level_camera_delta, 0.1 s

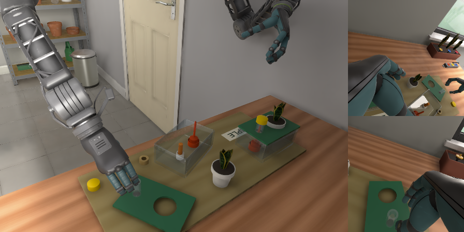R -93 441 420, 25 95 17, 56 0 -83, 37, tips 15 21 124, 21 73 125, 4 73 125, -12 74 122. L 260 202 741, -79 57 -25, -46 -27 85, 96, tips 15 12 123, 21 -106 124, 4 -106 125, -13 -107 122. Camera 541, 2 54 84, 100 -4 0

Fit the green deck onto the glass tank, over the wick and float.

R510519507500500500499t500500500i500500500m500500500r500500500 L500500500
